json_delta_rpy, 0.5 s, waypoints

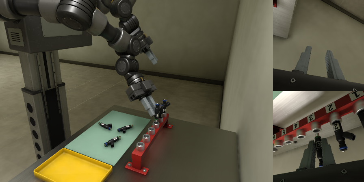R 643 -22 115, 71 -16 -69, 21 98 0, 14. L 496 235 247, 52 33 -79, -43 90 9, 31. Camera 933 -579 438, -52 78 -36, 83 56 2

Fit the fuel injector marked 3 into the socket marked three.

{"right": {"position": {"x": -0.7, "y": -0.2, "z": -24.0}, "rotation": {"roll": 0.0, "pitch": 0.0, "yaw": -0.1}, "grip": 0.00}, "left": {"position": {"x": 0.1, "y": -0.3, "z": 0.1}}}
